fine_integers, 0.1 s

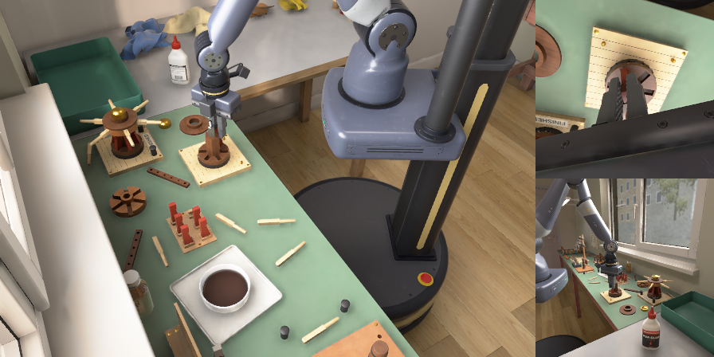R 433 74 79, 0 0 -100, -87 50 0, 8. Base. Camera 302 968 833, 1 -70 -72, -100 -2 1
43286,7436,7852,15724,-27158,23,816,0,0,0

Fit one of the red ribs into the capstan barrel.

43238,7468,7708,15720,-27151,26,1816,1,9,0
